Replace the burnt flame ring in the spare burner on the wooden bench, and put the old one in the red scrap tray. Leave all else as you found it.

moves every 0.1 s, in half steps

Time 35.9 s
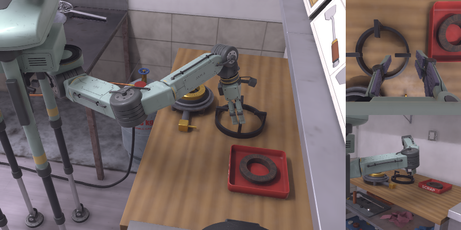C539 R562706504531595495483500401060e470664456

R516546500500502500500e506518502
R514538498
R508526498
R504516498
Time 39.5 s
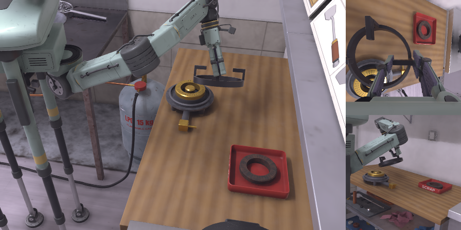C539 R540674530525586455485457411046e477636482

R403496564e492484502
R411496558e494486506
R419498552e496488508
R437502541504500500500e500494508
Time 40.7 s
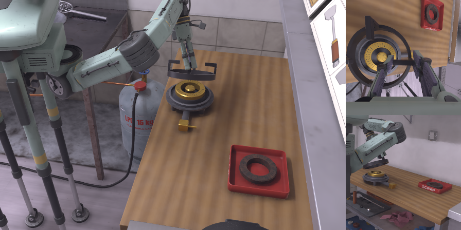C539 R518677543525586455486457411046e476634485

R498506502
R496520502
R496536500e506514492
R498544500506498500500e506518488
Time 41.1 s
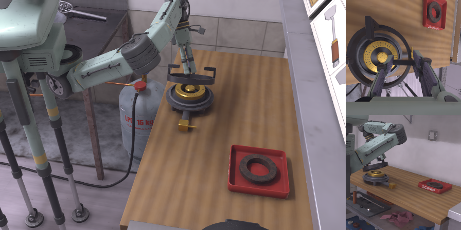C539 R518683543525586455486457411046e477636484

R496546492514498498500e499526470
R494548484522500496500e489534446
R495542474530500495500e477542426
R493544470534500495500e470552413
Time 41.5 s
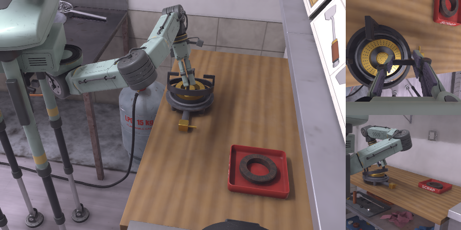C539 R517693540527590467486470406046e475642473

R493546470536500495500e462558413
R495546472534500497500
R494538478528500497500
R496528486520500496500
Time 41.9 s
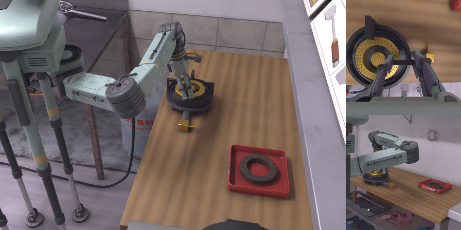C539 R516703534530595491485496401046e468655456

R496516492512500498500
R498512496506500498513
hold
hold
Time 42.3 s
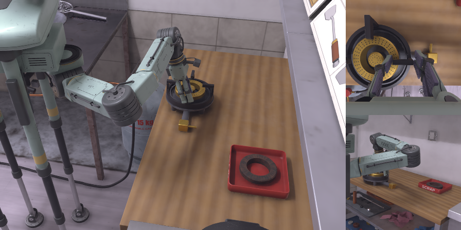C539 R516705534532595495485500401057e466659452

hold
hold
hold
R500482500
R500460500500500500540
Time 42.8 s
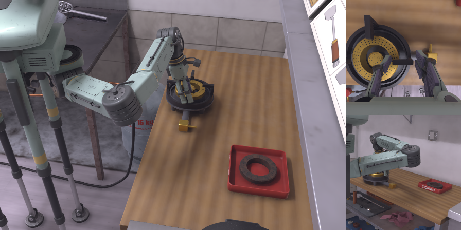C539 R516704534531595495485500401059e466659453

R494430500500500500540e492464506
R486412498500500500540e486454506
R470408495500500500540e480456502
R456416493500500500540e476462498
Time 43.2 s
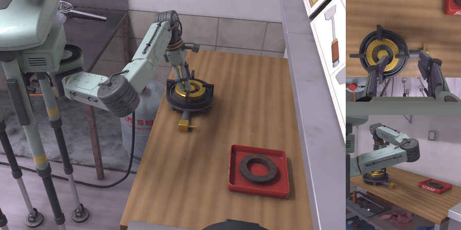C539 R513688533532595495485500401079e463651453

R458438495500500502540e480472498
R468458495500500502533e486480498
R480476498
R488486498
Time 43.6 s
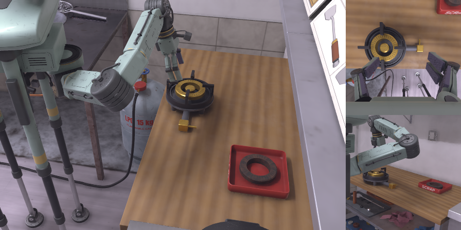C539 R506678532531595496485500401113e460647453

R494494500
R496496500
R498498500
hold
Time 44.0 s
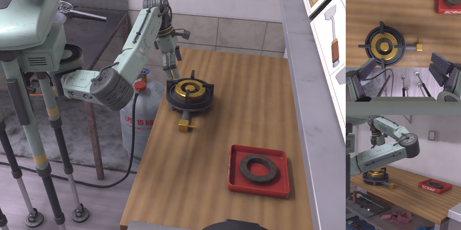C539 R505677532531595495485500401120e459646453

hold
hold
hold
hold
